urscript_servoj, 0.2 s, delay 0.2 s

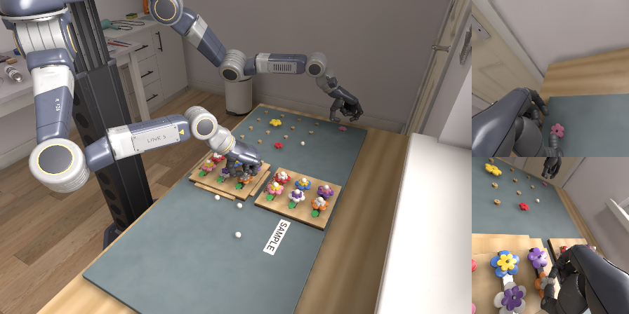R joints 39 53 -93 93 45 -52 13, 486 -28 49, 0 0 -100, 70 71 0, 3, tips 17 33 107, 18 57 108, 6 45 63, -10 43 56, -22 41 51. L joints 35 47 -33 51 17 -54 26, 667 402 46, 10 -14 -98, -86 -52 -1, 20, tips 17 -23 107, 17 -71 108, 6 -43 74, -10 -41 66, -21 -39 59. Torso joints 569. Base. Camera 798 -617 614, -40 69 -60, 88 48 -3
servoj([0.6735, 0.9309, -1.6293, 1.6149, 0.7876, -0.9119, 0.2272]) # right
rq_move(248) # right
set_thumb([0.017, 0.033, 0.107]) # right
set_index([0.018, 0.057, 0.108]) # right
set_middle([0.006, 0.045, 0.063]) # right
set_ring([-0.010, 0.043, 0.056]) # right
set_little([-0.022, 0.041, 0.051]) # right
servoj([0.6191, 0.8228, -0.5775, 0.8957, 0.3052, -0.9510, 0.4534]) # left
rq_move(203) # left
set_thumb([0.017, -0.023, 0.107]) # left
set_index([0.017, -0.071, 0.108]) # left
set_middle([0.006, -0.043, 0.074]) # left
set_ring([-0.010, -0.041, 0.066]) # left
set_little([-0.021, -0.039, 0.059]) # left
set_torso([0.569])
set_base([0.000, 0.000, 0.0000])

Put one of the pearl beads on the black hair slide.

servoj([0.6738, 0.9310, -1.6324, 1.6072, 0.7976, -0.9039, 0.2118]) # right
rq_move(250) # right
set_thumb([0.017, 0.032, 0.107]) # right
set_index([0.018, 0.056, 0.108]) # right
set_middle([0.006, 0.044, 0.063]) # right
set_little([-0.021, 0.041, 0.051]) # right
rq_move(202) # left
set_index([0.017, -0.070, 0.108]) # left
set_middle([0.006, -0.044, 0.073]) # left
set_ring([-0.010, -0.040, 0.066]) # left
set_base([0.000, 0.000, 0.0001])
